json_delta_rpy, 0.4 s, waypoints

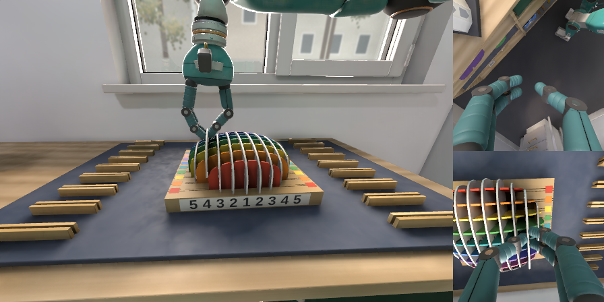R 499 -107 124, 2 7 -100, 27 96 7, 0, tips 0 -9 145, 12 7 146, -12 7 146. L 243 477 259, 5 2 -100, -90 -44 -6, 20, tips 0 19 145, 12 -18 147, -12 -18 147. Base. Head -21 21. Camera 185 -33 204, 87 -33 -36, -35 -94 0

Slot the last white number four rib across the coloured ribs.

{"right": {"position": {"x": 0.4, "y": 0.9, "z": -7.4}, "thumb": {"thumb_x": 0.0, "thumb_y": 7.2, "thumb_z": -3.8}, "index": {"index_x": 0.0, "index_y": -7.0, "index_z": -3.0}, "middle": {"middle_x": 0.0, "middle_y": -6.4, "middle_z": -2.8}}, "left": {"position": {"x": 0.2, "y": -0.8, "z": 0.2}, "thumb": {"thumb_x": 0.0, "thumb_y": 0.1, "thumb_z": 0.0}, "index": {"index_x": 0.0, "index_y": -0.1, "index_z": 0.0}, "middle": {"middle_x": 0.0, "middle_y": -0.1, "middle_z": 0.0}}, "head": {"pan": 0.1, "tilt": 0.0}}
